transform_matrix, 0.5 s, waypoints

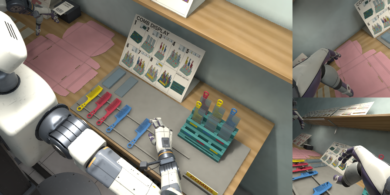R 402 -286 162, 37 71 -60, 61 30 73, 44, tips 15 17 125, 24 76 126, 6 76 125, -10 41 66, -21 39 60. L 468 391 294, 0 0 -100, -100 0 0, 96, tips 15 12 123, 21 -106 124, 4 -106 125, -13 -107 122, -28 -104 102. Camera -146 -618 1272, 48 33 -81, 61 -79 4
right matrix: -0.700 0.608 0.374 0.402 0.641 0.303 0.706 -0.286 0.316 0.734 -0.602 0.162; gripper: 0.044; thumb: 0.015 0.017 0.125; index: 0.024 0.076 0.126; middle: 0.006 0.076 0.125; ring: -0.010 0.041 0.066; little: -0.021 0.039 0.060
left matrix: 0.001 -1.000 0.000 0.468 -1.000 -0.001 0.000 0.391 0.000 0.000 -1.000 0.294; gripper: 0.096; thumb: 0.015 0.012 0.123; index: 0.021 -0.106 0.124; middle: 0.004 -0.106 0.125; ring: -0.013 -0.107 0.122; little: -0.028 -0.104 0.102

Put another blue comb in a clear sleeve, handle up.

right matrix: -0.948 0.310 0.070 0.351 0.309 0.846 0.434 -0.236 0.075 0.433 -0.898 0.102; gripper: 0.045; index: 0.024 0.077 0.126; middle: 0.006 0.077 0.125; ring: -0.010 0.041 0.065
